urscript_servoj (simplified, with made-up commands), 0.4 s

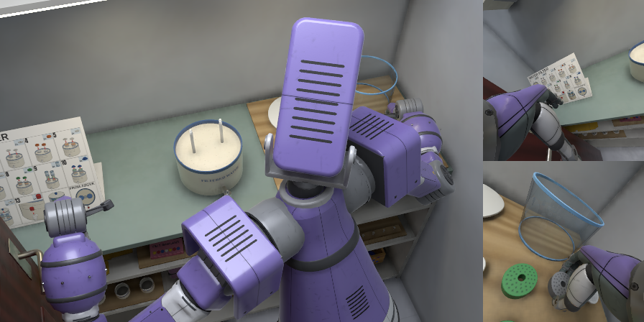R joints 0 41 36 77 35 -53 12, 302 -657 26, 0 0 -100, 70 -71 0, 43, tips 15 18 124, 24 77 126, 6 77 125, -10 40 62. L joints 21 60 24 127 63 -96 21, 392 376 312, 0 0 -100, -100 0 0, 96, tips 15 12 123, 21 -106 124, 4 -106 125, -13 -107 122. Torso joints 497. Base. Camera -337 417 1307, 51 -36 -78, -61 -80 -3
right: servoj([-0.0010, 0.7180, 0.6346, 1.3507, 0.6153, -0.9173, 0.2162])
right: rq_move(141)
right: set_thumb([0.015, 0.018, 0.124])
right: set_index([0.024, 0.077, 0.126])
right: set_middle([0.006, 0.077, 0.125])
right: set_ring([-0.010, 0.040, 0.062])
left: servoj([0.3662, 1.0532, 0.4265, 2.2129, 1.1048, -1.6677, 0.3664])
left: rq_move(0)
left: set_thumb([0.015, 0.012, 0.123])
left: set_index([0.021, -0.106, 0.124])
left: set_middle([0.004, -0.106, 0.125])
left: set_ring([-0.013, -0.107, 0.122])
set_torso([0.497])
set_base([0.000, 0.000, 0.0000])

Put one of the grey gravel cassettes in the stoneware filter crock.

right: servoj([-0.0744, 0.7836, 0.7502, 1.5341, 0.6605, -1.1089, 0.2730])
right: rq_move(180)
right: set_thumb([0.016, 0.035, 0.121])
right: set_index([0.023, 0.067, 0.124])
right: set_middle([0.006, 0.067, 0.123])
right: set_ring([-0.010, 0.041, 0.058])
